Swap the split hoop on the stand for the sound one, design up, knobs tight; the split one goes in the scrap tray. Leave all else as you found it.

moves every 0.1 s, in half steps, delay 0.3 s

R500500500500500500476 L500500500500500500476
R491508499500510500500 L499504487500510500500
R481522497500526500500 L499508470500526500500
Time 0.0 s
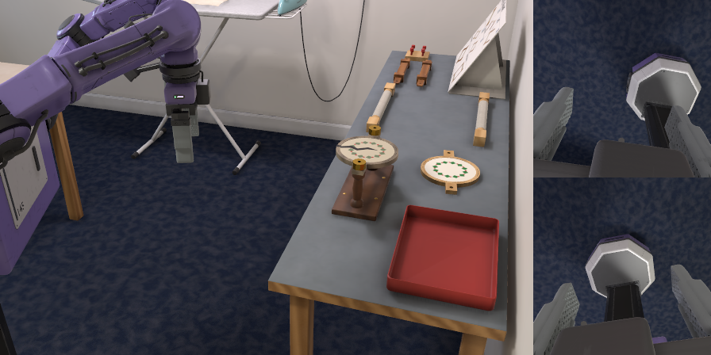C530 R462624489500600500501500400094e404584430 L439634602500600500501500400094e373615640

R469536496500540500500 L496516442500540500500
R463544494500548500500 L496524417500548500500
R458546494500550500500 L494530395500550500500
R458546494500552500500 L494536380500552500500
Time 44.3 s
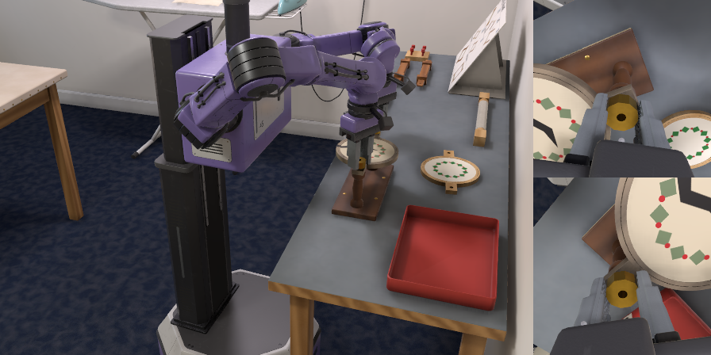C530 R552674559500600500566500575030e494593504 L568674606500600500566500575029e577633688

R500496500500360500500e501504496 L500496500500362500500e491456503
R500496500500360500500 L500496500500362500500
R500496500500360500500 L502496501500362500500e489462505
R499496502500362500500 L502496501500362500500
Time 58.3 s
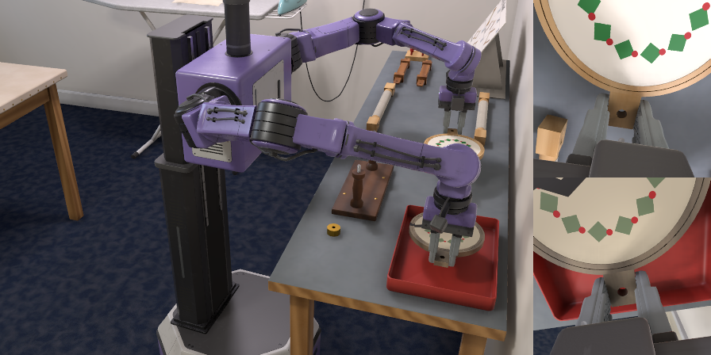C530 R585692487500600500594501467027e504618495 L627688628500600500403500522027e575629693

hold
hold
R500518500
R500536500
R500552500
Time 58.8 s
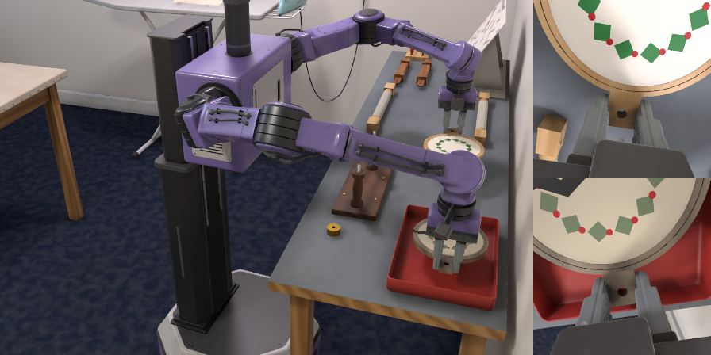C530 R586693486500600500595500467027e505619495 L627688628500600500403500522027e575629693

R500554500
R500546500
R497534501501500498515
R499520502
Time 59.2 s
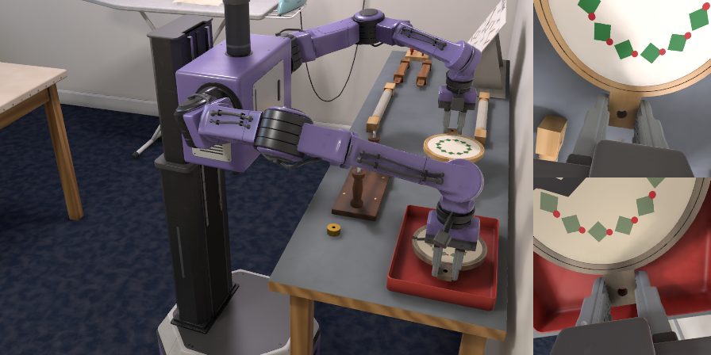C530 R586700485500600500595500467027e506622495 L627688628500600500403500522027e575629693

hold
R500502500500500500500
R500496500500500500518 L497496501
R500480500 L489484498
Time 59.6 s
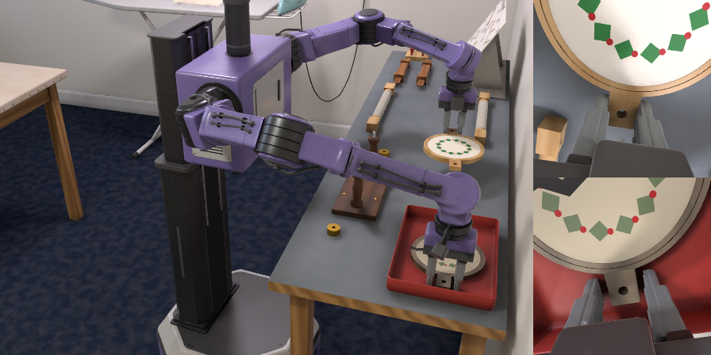C530 R586704486500600500595500467042e506624495 L627688628500600500403500522027e575629693

R500460500 L480468494
R497432501 L469444489500502500500
R494410506 L458428484
R484394520 L444418479500504500500e490472508
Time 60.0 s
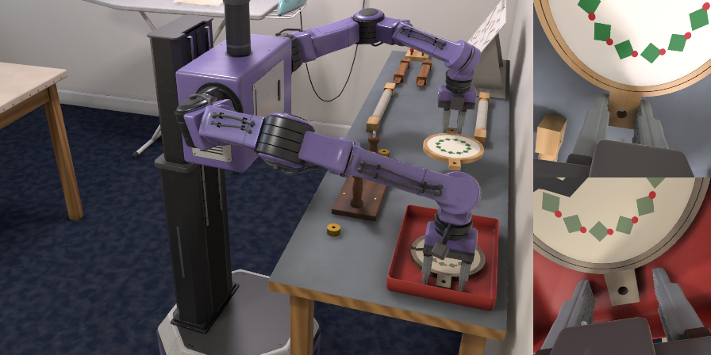C530 R586702486500600500595500467060e506623495 L626686627500600500403500522027e574628694

R469388539 L430420475500506500500e489468505
R450396560 L416430470e487470508
R436408577 L404446467501506503500e487470508
R424426591 L395464463501506503500
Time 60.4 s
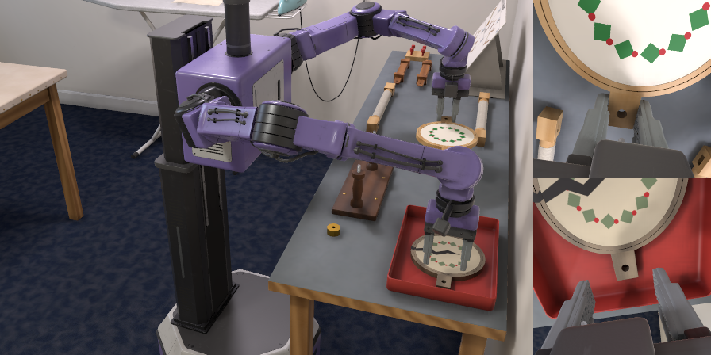C530 R584686488500600500595500468060e502615495 L618674624501600500403501524027e573623695

R418440599 L392482460501506503500
R415452604501502503500 L390494459499506502500
R413460608 L388498458499506502500
R413464608 L388500458499506502500
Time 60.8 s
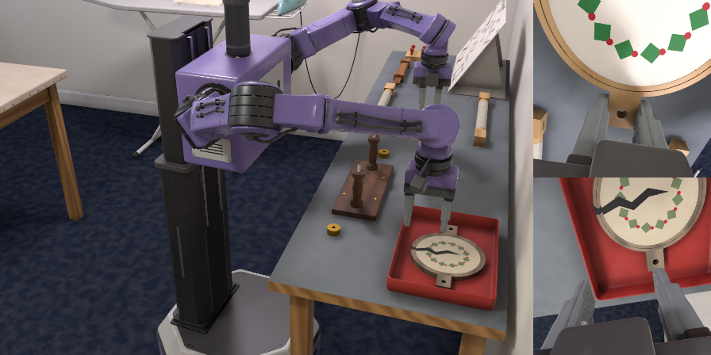C530 R573673501501600500595499467060e490606492 L602667618500600500404500528027e571618696

R413468608 L390500459e503482481
R418470599 L398502462500506500500e506486477
R426474592 L410506465
R436478580 L427514472499506502500
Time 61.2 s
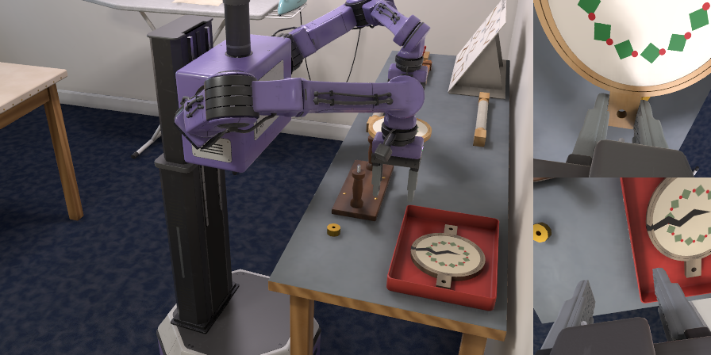C530 R560666519500600500594499467060e481601491 L584666612500600500405500531027e570615694

R444482568 L444520479
R456484555 L464524485499502502500
R466488542 L481524492
R480492525 L494518498
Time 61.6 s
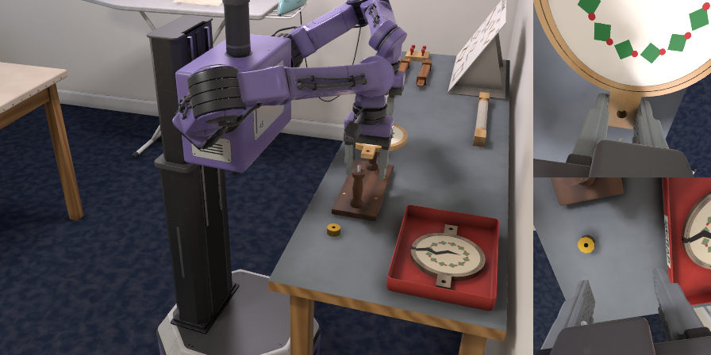C530 R548662532500600500594500467060e476599491 L571668607500600500406500533027e571613691

hold
hold
R499500502
hold
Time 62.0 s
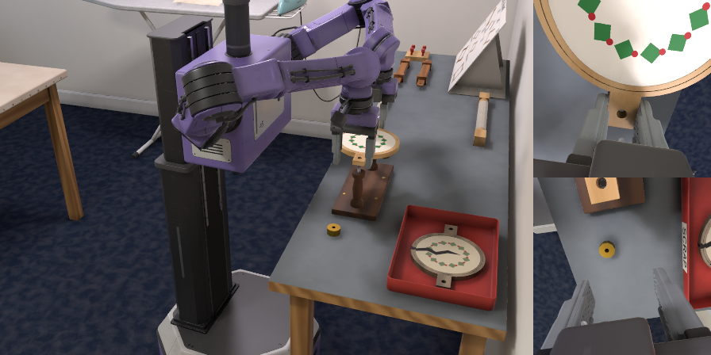C530 R544661538500600500594500467060e475598491 L568671606500600500406500533027e572614690

hold
L500500500
L499502497
L499506497
L498508499
L500510500
L500510500
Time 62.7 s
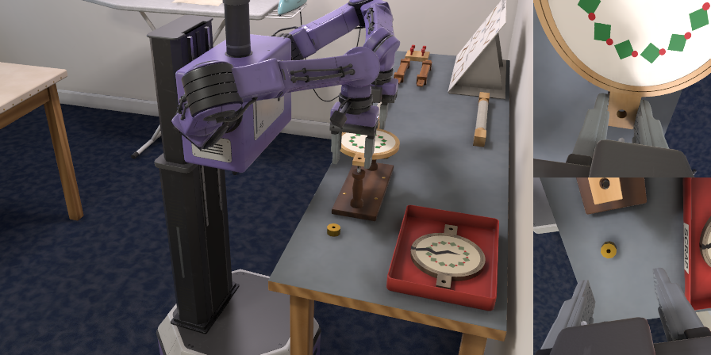C530 R544661538500600500594500467060e475598491 L568672606500600500406500533027e572614689

R500500500 L500512500
L500514500
L500516500
L500518500
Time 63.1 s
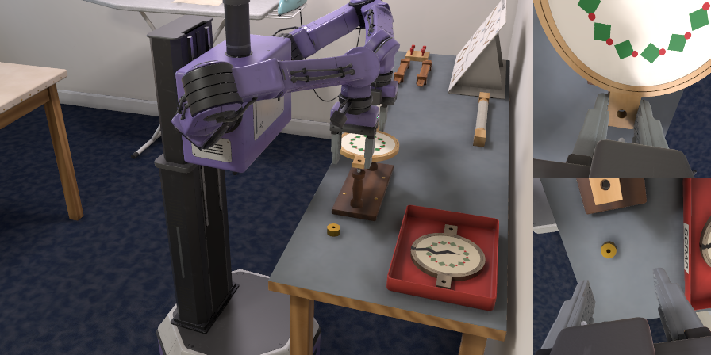C530 R544661538500600500594500467060e475598491 L568673606500600500406500533027e572614689

L500518500
L499516502
hold
hold
